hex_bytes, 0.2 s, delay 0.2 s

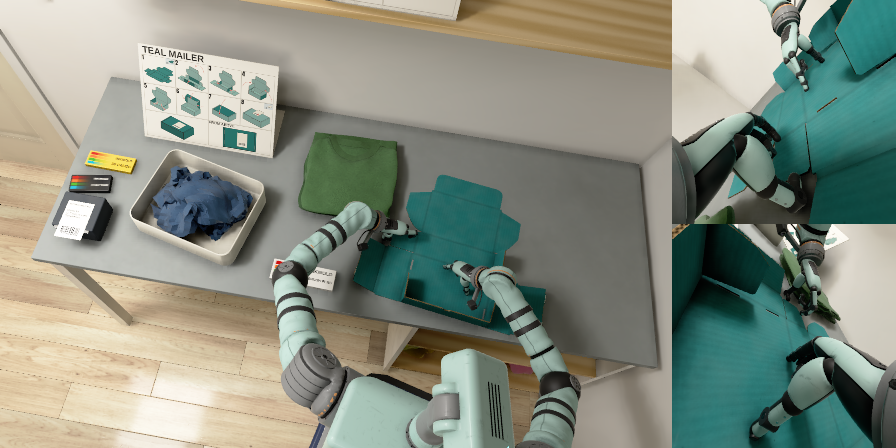R 424 1486 539, 0 100 1, -58 -1 82, 62, tips 11 -13 102, 11 87 104, 5 37 63. L 271 1489 666, 29 96 1, -96 29 -4, 32, tips 12 -8 91, 13 -70 91, 5 -37 62. Base. Camera 1496, 5 90 43, 100 -5 0

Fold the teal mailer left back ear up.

80280480180080080068A80D80A7FF80A8137F58008008007FE7FD7FC8158007FC9B8800800800800800800800800800800800800
